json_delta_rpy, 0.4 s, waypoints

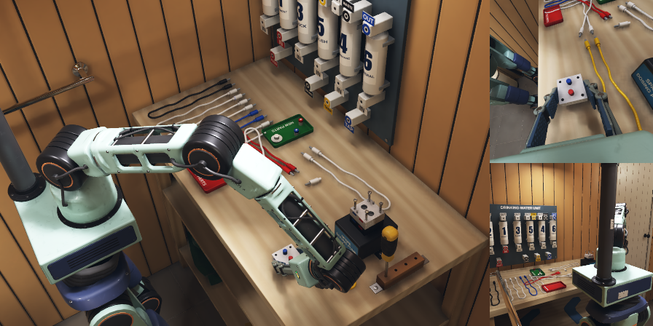R 391 -272 886, 1 71 -70, 100 0 1, 57. Base. Camera -32 -977 2037, 31 64 -70, 86 -50 -9

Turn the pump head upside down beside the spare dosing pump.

{"arm": {"position": {"x": -0.3, "y": 5.0, "z": 24.7}, "rotation": {"roll": -21.3, "pitch": 0.3, "yaw": -0.2}, "grip": 0.35}, "base": {"forward": 0.0, "left": 0.4, "turn_left": 0.0}}
